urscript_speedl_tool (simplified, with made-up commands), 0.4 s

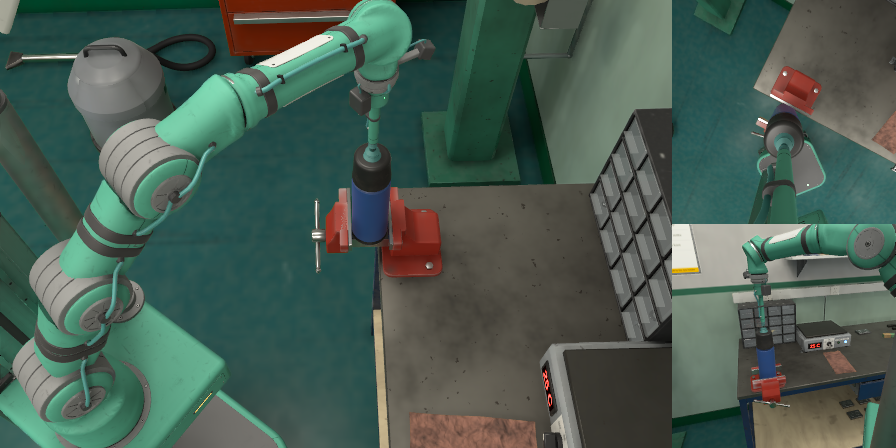R 45 981 747, -1 100 0, 62 1 -78, 40. Camera 1297, -2 85 53, 100 2 0

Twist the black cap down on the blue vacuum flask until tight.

speedl(in_tool([-0.039, 0.000, -0.097, 0.00, 0.00, 0.00]), a=5)
rq_move(0)
